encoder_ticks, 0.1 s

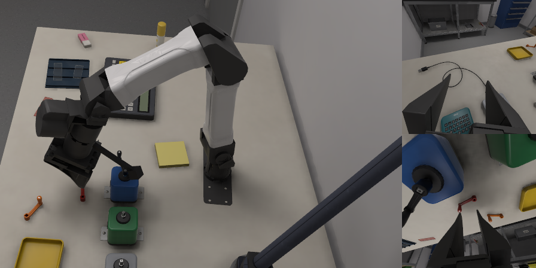R joints 19 7 111 46 98 27, 369 -198 838, 30 -4 -95, 17 99 1, 32. L joints -51 -47 166 29 34 120, 289 327 897, 84 -27 -47, -37 -92 -12, 75. Camera 241 467 1718, -11 -69 -72, -99 0 15
2262,2128,3310,2576,3162,2360,32,1463,1508,3932,2377,2438,3413,75

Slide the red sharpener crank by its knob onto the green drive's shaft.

2225,2148,3286,2600,3170,2407,32,1463,1508,3932,2377,2438,3413,75
